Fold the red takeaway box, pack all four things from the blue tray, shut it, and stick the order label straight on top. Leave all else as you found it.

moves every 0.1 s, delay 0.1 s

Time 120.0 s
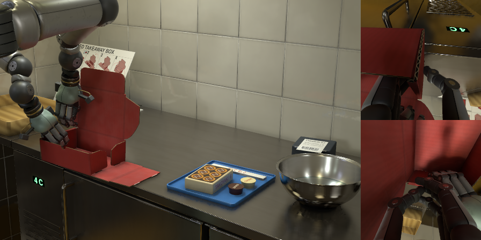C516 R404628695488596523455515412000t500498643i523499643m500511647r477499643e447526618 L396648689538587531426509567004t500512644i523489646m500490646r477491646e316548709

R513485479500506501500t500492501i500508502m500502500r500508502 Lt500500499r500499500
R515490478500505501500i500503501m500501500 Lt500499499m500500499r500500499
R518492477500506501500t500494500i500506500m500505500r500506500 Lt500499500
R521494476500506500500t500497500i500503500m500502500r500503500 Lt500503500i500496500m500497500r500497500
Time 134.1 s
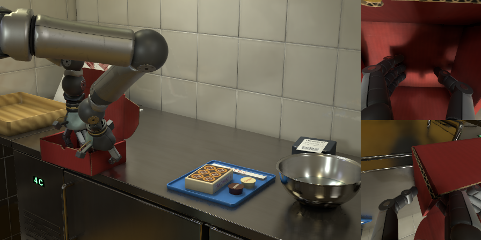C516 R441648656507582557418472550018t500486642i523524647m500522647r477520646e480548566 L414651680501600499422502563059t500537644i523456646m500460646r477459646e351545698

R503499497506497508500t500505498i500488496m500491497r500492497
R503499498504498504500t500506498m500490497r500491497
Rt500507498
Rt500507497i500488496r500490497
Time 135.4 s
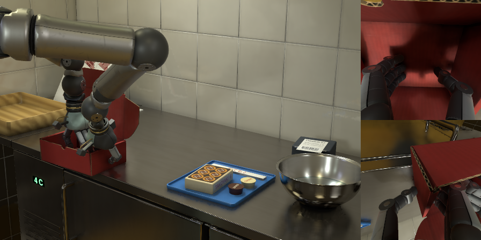C516 R441648656506585553419473552017t500485642i523522647m500520646r477518645e480547565 L414651680501600499422502563059t500537644i523456646m500460646r477460646e351545698

R497501503488502494500t500503499i500494499m500497499r500498500e488491540
R497501503488502494500t500502500i500499500m500500501r500500501
R497501503488502494500t500501499i500501500m500502501r500502501
R498502504488502494500t500501499i500502500m500502500r500502500
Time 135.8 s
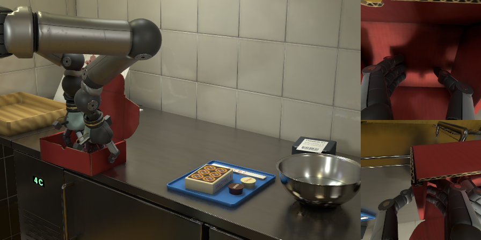C516 R440648656516591538419490557020t500482643i523522647m500520646r477517645e476543581 L414651680501600499422502563059t500537644i523456646m500460646r477460646e351545698

R498503504487502495500t500500499m500502500r500502500
R498503504485502497500i500501500m500502500r500502500
R498502504486502499500t500500501i500497499m500498500r500500501
R500501502492501501500t500509498i500492498m500493499r500495500
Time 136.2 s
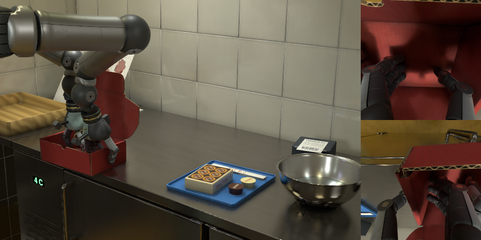C516 R440649657522596518420507560024t500481643i523525647m500522646r477520646e468542595 L414651680501600499422502563059t500537644i523456646m500460646r477460646e351545698

R503501500499500503500t500518493i500487496m500488497r500490497
Rt500521491r500489496
Ri500487496m500488496r500489496
Rm500488496
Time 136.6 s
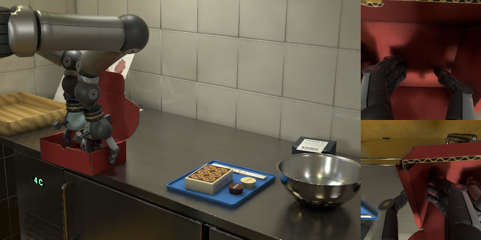C516 R441649657519597515420506560018t500484643i523522646m500520646r477518645e467542597 L414651680501600499422502563059t500537644i523456646m500460646r477460646e351545698

Rt500511496i500492498m500492498r500493498
hold
Rt500512495m500494498r500493498
Rt500515494i500494499m500493498r500492498
Rt500516492i500493498m500492497
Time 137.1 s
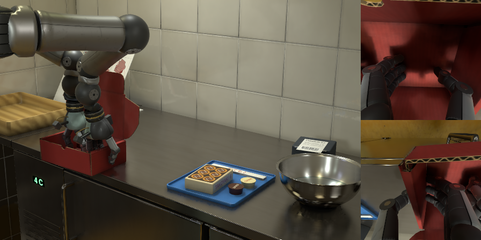C516 R441650657520597515420507560013t500486642i523518645m500517645r477515645e467542597 L414651680501600499422502563059t500537644i523456646m500460646r477460646e351545698

Rt500517492i500492498m500491497r500491497
Ri500491498m500490497r500490497
Ri500492498
hold
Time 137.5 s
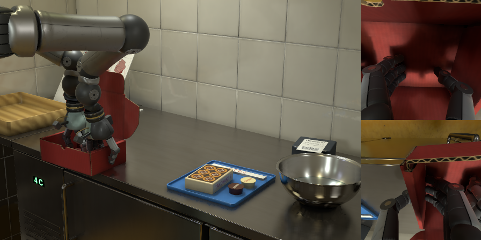C516 R441650657520597515420507560009t500488642i523516645m500515645r477514645e467542597 L414651680501600499422502563059t500537644i523456646m500460646r477460646e351545698

Rt500516493r500492498
Rt500516493i500493497
R497499503501500502500
R497499502503500504500r500492497
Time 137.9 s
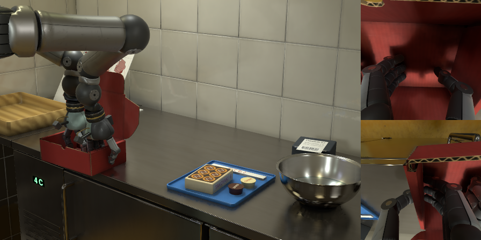C516 R442650656520597515420507560005t500490642i523513645m500512644r477511645e467542597 L414651680501600499422502563059t500537644i523456646m500460646r477460646e351545698

R498499502504500506500
R498499502505500506500
R498498501505500506500i500493498m500493499r500491497
R498498501505500507500m500493498
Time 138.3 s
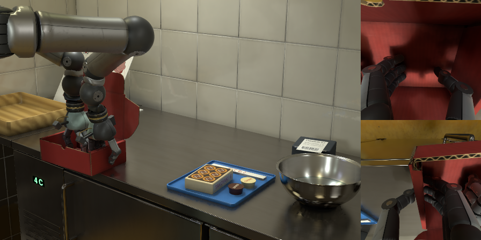C516 R442650656513597520420499560004t500490642i523512644m500512645r477512645e471543591 L414651680501600499422502563059t500537644i523456646m500460646r477460646e351545698

R499498501505500507500t500516493r500489496
R499498501505500506500e507501484
R499498501504500506500
R499497501504500506500i500492497m500492497r500487495
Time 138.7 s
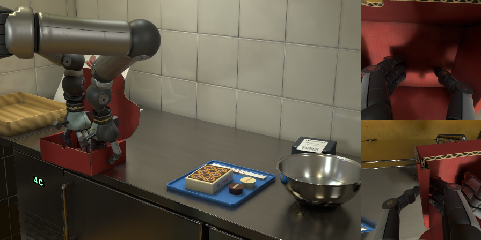C516 R442649656504596526421487559004t500491642i523512645m500512646r477513646e475543583 L414651680501600499422502563059t500537644i523456646m500460646r477460646e351545698

R499497501505500506500
R500497500505500506500
R500497500505500506500
R500497500505500506500
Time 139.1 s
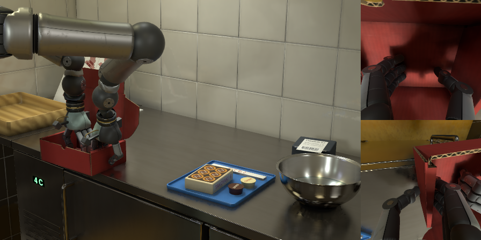C516 R442649656496595532422477558004t500491642i523512645m500513646r477513647e478545575 L414651680501600499422502563059t500537644i523456646m500460646r477460646e351544698

R500496500504500505500
Rr500485493
hold
hold
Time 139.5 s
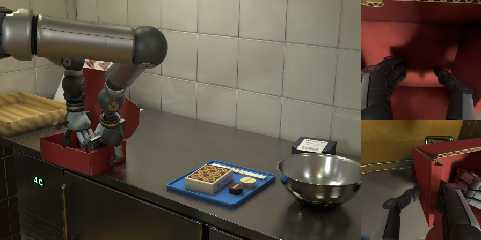C516 R442649656490593536423469556004t500491642i523512645m500513646r477514647e479546570 L414651680501600499423502563059t500537644i523456646m500460646r477460646e350544698

R499496500502501495500
R498497500503501491500
R498497500504501489500
R498497500504501489500t500516492i500491496m500490496r500484492
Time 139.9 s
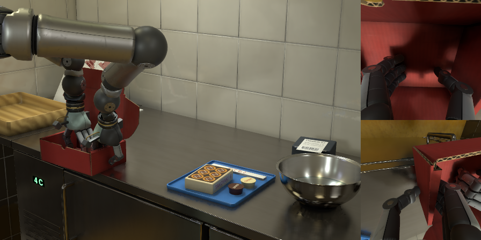C516 R442649656496592538422473556004t500491642i523512645m500513646r477514647e479546571 L415651680501600499422502563059t500537644i523456646m500460646r477460646e351544698

R498497500504501488500e497497511
R498497500503501488500
R498497500503501488500
R498498500504501489500 L494509501
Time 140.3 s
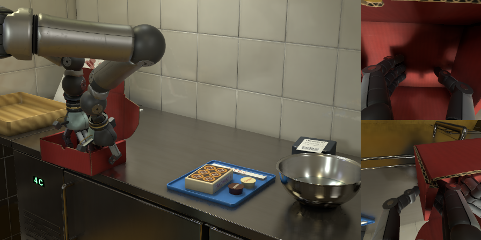C516 R442649656512590543419484556004t500490643i523511645m500512646r477512646e478546575 L415651680501600499422502563059t500537644i523456646m500460646r477460646e351545698

L496501500t500504501m500500501r500500501
L499492498t500500501i500502501m500502501r500502501
R500498499500500499500 L500482496502503500500i500505500m500505500r500505500
Rt500516492i500494498m500493498r500488495 L500473494502506499500t500495500i500505500m500505500r500505500
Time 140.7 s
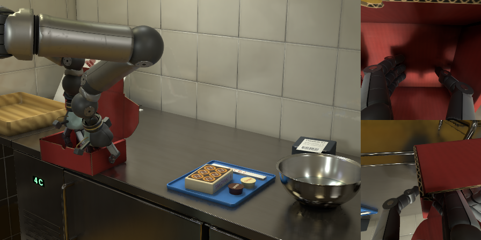C516 R442648656520587546418489556004t500490643i523511644m500512646r477512646e477547578 L414650680500600500422501563062t500540645i523458647m500460647r477460647e351544698

Rt500515493m500494498r500489496 L498469494502508499500t500495500i500505500m500505500r500505500
Rt500512495i500495499m500496499r500491497 L498470494502510499500t500495500i500506500m500505500r500505500
Rr500491496 L498474495502513499500t500495500i500505500m500505500r500505500
Rm500495498 L499478495501515499500t500495500i500506500m500505500r500505500e497481502
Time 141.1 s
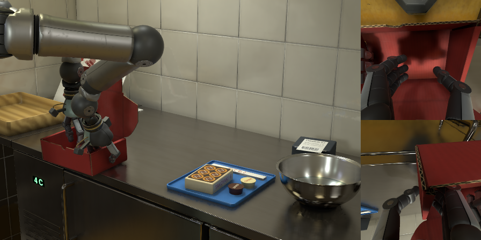C516 R442648656521586546418490556004t500490643i523512645m500512646r477511646e477547578 L414638678502600502430500572052t500535645i523463647m500466647r477465647e349536699

Ri500494498 L500480496500517498500t500495500i500505500m500505500r500505500
L500480496501518498500t500495500i500506500m500505500r500505500
L501482495501518498500t500494500i500505500m500505500r500505500
L501486495500518498500t500494500i500505500m500505500r500505500
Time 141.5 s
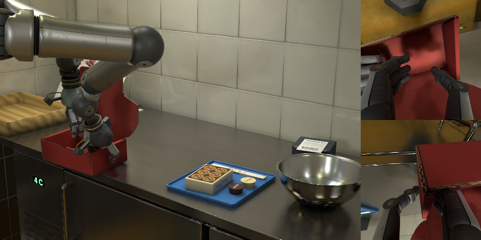C516 R442648656521587546418490556004t500490644i523512645m500512646r477511646e477547578 L415629677506600503450500587041t500530645i523469647m500471647r477471647e348529700

L503489496500519498500t500494500i500505500m500505500r500505500
L503493497501518498500t500494500i500505500m500505500r500505500
L505495498501518497500i500505500m500505500r500505500
L506497498501518497500t500495500i500505500m500505500r500505500
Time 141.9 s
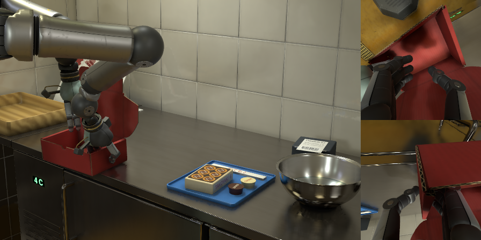C516 R442648656521587546418490556004t500490644i523512645m500512646r477511646e477547578 L416624675510599502476501597029t500524645i523475647m500477647r477477647e346525700

L507498499502518497500i500505500m500504500r500505500e503494498
L509498500502518497500t500496500i500505500m500505500r500505500
L512497500502518497500i500505500
L512498500502518497500t500495498i500502499m500502499r500502499
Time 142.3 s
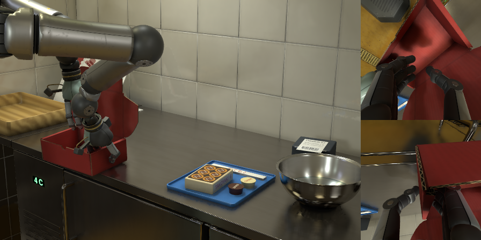C516 R442648656521587545418490556004t500490644i523512645m500512646r477511646e477546578 L420623675515599501504499600019t500519645i523480647m500482647r477482647e347523700

L513498499502518496500t500498500i500501500m500501500r500501500
L514499499501518496500t500496500i500504500m500504500r500504500
L515499498501518497500
L516499495502518497500t500496500i500505500m500504500r500505500
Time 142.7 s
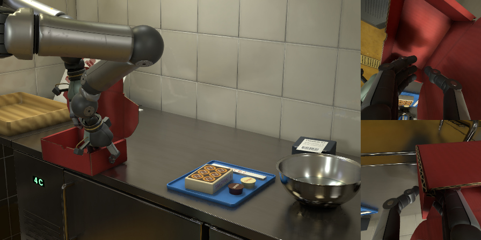C516 R442648656521587545418490556004t500490644i523512645m500512646r477511646e477547578 L426623675520598499530495595013t500516645i523483646m500485646r477485647e348522699

L517499493502518497500t500498500i500501500m500501500r500501500
L518501491502518497500t500494498i500503499m500503499r500503499
L522505488503518497500t500499500i500501500m500501500r500501500
L527508485504517497500t500497500i500505500m500504500r500504500e526504482
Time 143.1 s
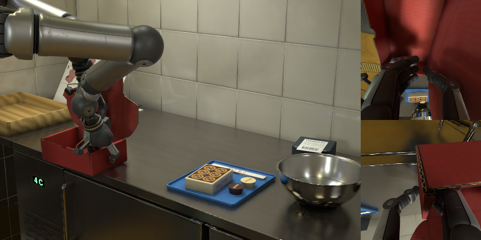C516 R442648656521587545418490556004t500490644i523512645m500512646r477511646e477547578 L434623672523597495555491583007t500513645i523487646m500488646r477488646e353522696

L533511483504518497500t500497501m500504501r500504501e531507477
L532511483503517498500i500504500m500504500r500505500e528508477
L519507488502510498500t500496500i500505500m500505500r500505500
L505501496t500499500i500501500m500501500r500501500
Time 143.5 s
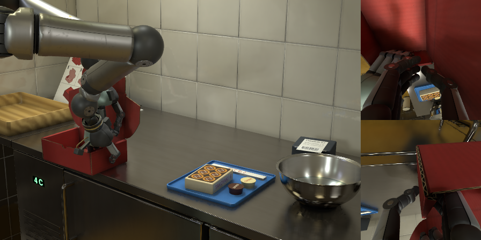C516 R442648656521587545418490556004t500490644i523512645m500512646r477511646e477547578 L448628665525597494575485565000t500509645i523491646m500492647r477492647e365524687

Lt500493497i500503499m500505498r500504498
Lt500485493i500507497m500509496r500508497
Lt500478488i500511495m500513494r500512495
Lt500485492i500507497m500511496r500507497
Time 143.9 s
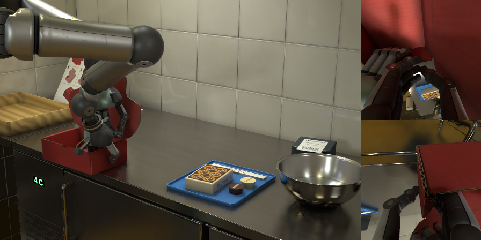C516 R442648656521587545418490556004t500490644i523512645m500512646r477511646e477547578 L450628664526596494576483563000t500506644i523495646m500493647r477497645e366525686

R499500498t500513494m500496499r500492497 Lt500493496i500501500m500508497r500501500
L498500500t500501500i500494503m500506498r500494503
Lt500503500m500505498
R499499499t500514493i500492497m500494498r500491497 Lt500502500r500495502
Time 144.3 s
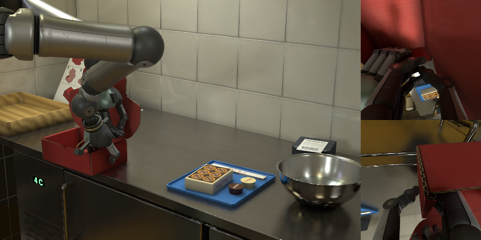C516 R442649656521587545418490556005t500490644i523512645m500512647r477512646e477547578 L450629664526596494576483563000t500503643i523500644m500490648r477502644e366525686

Rt500516492i500491497r500490496
Rt500518490i500490496m500492497r500488495 Lm500504499
Rt500516491i500491496m500493497r500489495
Rt500510495i500494498m500496499r500493497 L498502501
Rt500509496i500495498m500497499 L497507501
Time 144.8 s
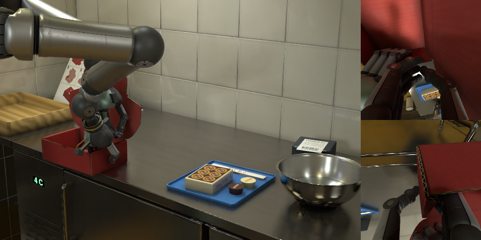C516 R442649656521587546418490556004t500490643i523512645m500512646r477512646e477547577 L450629664526596494576483563000t500506644i523496646m500492647r477497646e366525686

L497510501
Rt500507497i500496499m500498499r500495498 L498509501
Rt500505497i500497499m500499499 L498508501
Rt500505498r500496498 L498509500t500497499m500504499r500501500
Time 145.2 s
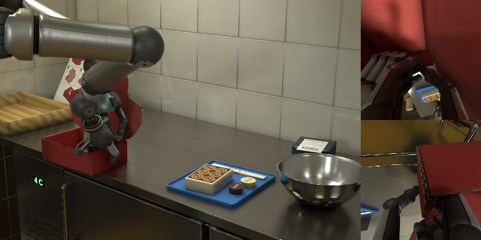C516 R442649655521587546418490556005t500490644i523512645m500512647r477512646e477547577 L449632665526596494576483563000t500507644i523496646m500492647r477497646e366527686

Rt500506497r500495498 L498511501t500493497i500502499m500505498r500502499
Rt500507497 L499513502500500501500t500491496i500503499m500506499r500503499
Rt500508496i500496498 L499515503
L499515502t500491496r500502499
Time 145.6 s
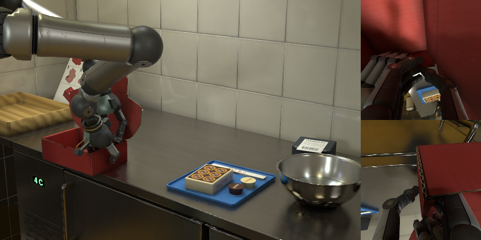C516 R442649655521586546418490556006t500489644i523513646m500513646r477512646e477547577 L449633664526596493576483563000t500507644i523497645m500494645r477499645e366528686

Rm500498500 L499516502t500491497
Rt500508497 Lm500506500
Ri500496499
hold
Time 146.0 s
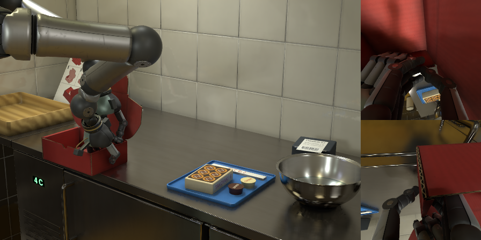C516 R442649655521586546418490556006t500489644i523513645m500512647r477512646e477547577 L449634664527596493576483563000t500506644i523499645m500494645r477500644e366529686

hold
Rt500514493i500493497m500496498r500492497 L498512502t500486493i500503498m500509498r500503498
Rt500520489i500489496m500492497r500489496 L498507502t500480489i500506497m500513497r500507497
Rt500520489 L499500502t500479488i500506497m500513496
Rt500518491i500490496 L497491502m500512496
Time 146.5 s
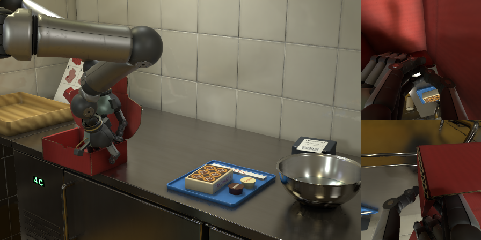C516 R442649655521587546418490556004t500490643i523512645m500512646r477511646e477547577 L449633664526596493576484563000t500504643i523502643m500493646r477504643e366529686

Rt500513494i500492497m500495499r500492497 L486481502500497500500t500488493i500498500m500511496r500498500
Rr500491497 L475470504500494499500t500499499i500493503m500508498r500491503
Rm500495498 L462468507500494500500t500510502i500486505m500501499r500484505e470476520
L454471510499494500500t500507502i500491504m500503499r500489504e463476522
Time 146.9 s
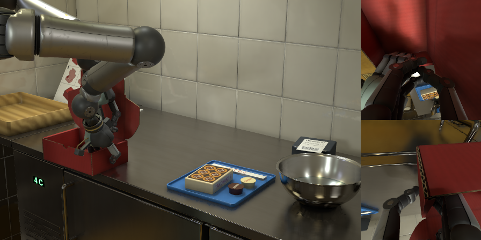C516 R442649656521587546418490556004t500490644i523512646m500512647r477511646e477547577 L442625666527596495572483567000t500503643i523501643m500490648r477502643e360523691

L452476510499494500500t500507501i500491502m500499499r500490502
R501500501 L453481510500495501500t500503501i500497501m500500499r500496501
R513499504500501500500 L453485510501496501500t500505501i500494501m500496500r500494501
R526499507500502500500 L451486511501495500500t500502500i500498500m500498500r500498500
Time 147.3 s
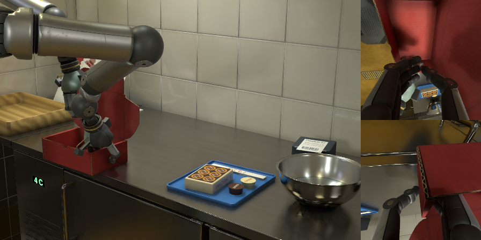C516 R443649656521587546418490556004t500490644i523512646m500512646r477511646e477547577 L422615671527596497567483573001t500510645i523491646m500491646r477491646e343514700

R532499509t500515493m500494498 L450488511500495500500t500505500i500495500m500495500r500495500
R531499510500501500500t500514493m500495498 L451488513500496501500t500502500i500499500m500499500r500499500e455491509
R532498510500502500500t500516492i500491496m500494498r500490496 L452488515501496501500t500505500i500496500m500496500r500496500
R531498509501502500500t500518490i500490495m500493497r500489495 L454488517501496500500t500502500i500498500m500499500r500498500
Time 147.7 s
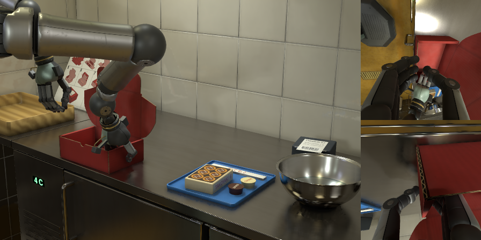C516 R457649660522587545419490558004t500490644i523512646m500512646r477511646e478546574 L401609677527596500562482577008t500514645i523488646m500487646r477488646e322510705

R532499509501502500500t500516492i500491496m500494498r500490496e501497498 L456489521t500505500i500495500m500495500r500495500
R532499509500502500500t500514493i500492497m500495498r500491496e500496502 L458489523500498500500t500501500i500498500m500499500r500498500
R532499510500502500500e499498504 L458489526501498500500t500504500i500496500m500496500r500496500
R531499509500502500500 L460489528t500502500i500499500m500498500r500499500
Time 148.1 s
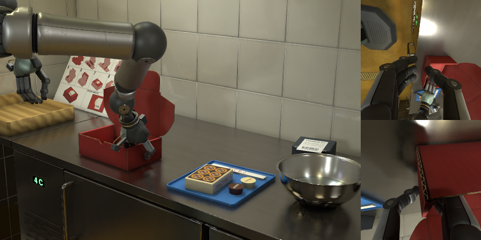C516 R471648665523586545421490560004t500490644i523512645m500512646r477511646e479544572 L381605687528596502558481579015t500517645i523484646m500484646r477484646e298509706

R531499509 L462489531501499500500t500505500i500495500m500495500r500495500
R530499508500502500500 L464491530500498499500t500506500i500495500m500494500r500495500
R518499504 L478495518i500495500r500495500e474506492
Rt500510496i500494498m500496499r500493498 L493498505m500497500e496499498
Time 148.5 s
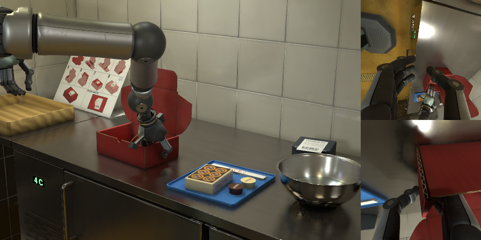C516 R484648669524587544423490563004t500490643i523512645m500512646r477511646e478544574 L366601700529596503556480580025t500522645i523480646m500479646r477480646e274515702

R501499499t500504498i500498499m500499499r500498499 L500499499501500501500
Rt500499500i500500499m500501500r500501500 L501499498
Ri500501500
R499499499t500499500m500501500r500501500 L500499499
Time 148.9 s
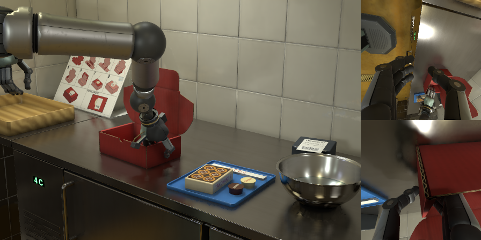C516 R485648669524587544423490563007t500489644i523513646m500513647r477513647e478544574 L365600700529596504556480580029t500524645i523478647m500477646r477478646e272515701

Rt500499500i500501500m500501500r500501500
Rt500498500i500502500m500503500r500503500
Rt500498500m500502500r500502500
hold
Rt500497500m500501500r500501500
Rt500496501i500501501r500501500
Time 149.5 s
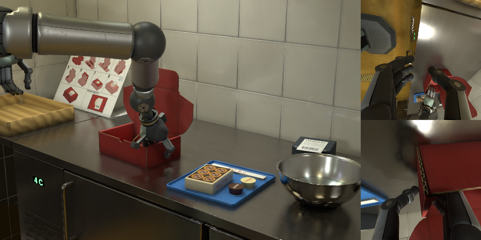C516 R485648669524587544423490563012t500486644i523516646m500516647r477515647e478544574 L365600700529596504556480580029t500524645i523478647m500477646r477478646e273515701

Rt500493501i500505501m500504500r500505500
Rt500493501m500505500r500505500
hold
hold
hold
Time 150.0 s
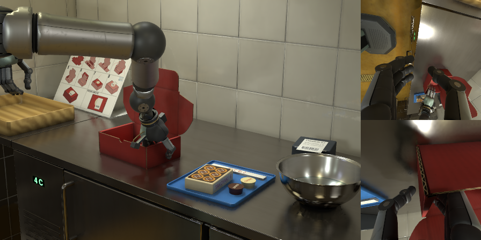C516 R485648669524587544423490563023t500479645i523520647m500520647r477520647e478544574 L365600700529596504556480580029t500524645i523478647m500477646r477478646e273515701

R499498499t500499500i500501500r500501500
R498494498498499502500t500497500i500503500m500502500r500503500
R497487496495499504500t500499500i500501500m500501500r500501500
R495476493492500506500t500497500i500503500m500503500r500503500
